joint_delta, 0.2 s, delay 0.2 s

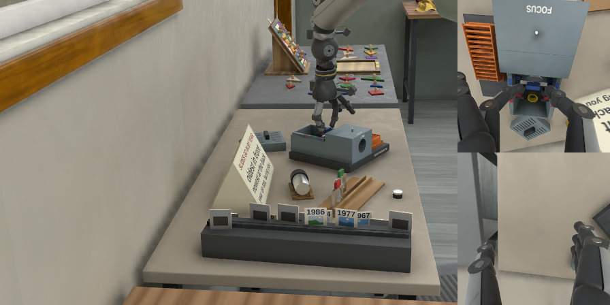R joints 112 76 -129 119 -72 -4 40, 396 -411 197, 0 0 -100, 0 100 0, 126, tips 0 -75 145, 23 74 147, 0 74 147, -23 74 147. L joints 89 9 -118 91 -59 2 35, 475 4 113, -4 -6 -100, 72 69 -7, 35, tips 0 28 145, 23 -104 128, 0 -25 147, -23 -103 128. Torso joints 842. Base. Camera 880 1815 702, -6 -94 -34, -100 8 -6

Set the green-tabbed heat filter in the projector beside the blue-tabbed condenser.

R499499500500501499501500 L553558506568483517513501t500500500i500500500m500500500r500500500 T501 B500500500
